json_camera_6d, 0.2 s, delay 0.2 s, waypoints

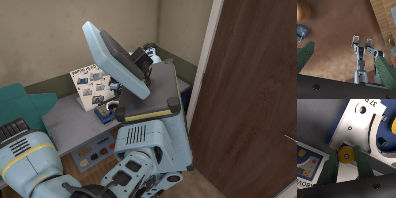R -231 -31 1299, -3 77 64, -17 63 -76, 29. L -358 252 596, -3 77 64, 4 -64 77, 110. Base. Camera 1770, 3 -77 -64
{"right": {"position": [-0.231, -0.031, 1.299], "rotation": [0.985, 0.129, -0.112, -0.169, 0.627, -0.760], "gripper": 0.029}, "left": {"position": [-0.358, 0.252, 0.596], "rotation": [-0.999, -0.047, 0.013, 0.041, -0.641, 0.767], "gripper": 0.110}, "base": [0.000, 0.000, 0.000]}

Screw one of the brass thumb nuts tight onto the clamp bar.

{"right": {"position": [-0.231, -0.031, 1.299], "rotation": [0.801, 0.401, -0.444, -0.598, 0.500, -0.627], "gripper": 0.000}, "left": {"position": [-0.358, 0.253, 0.596], "rotation": [-0.999, -0.047, 0.013, 0.041, -0.641, 0.767], "gripper": 0.110}, "base": [0.000, 0.000, 0.000]}
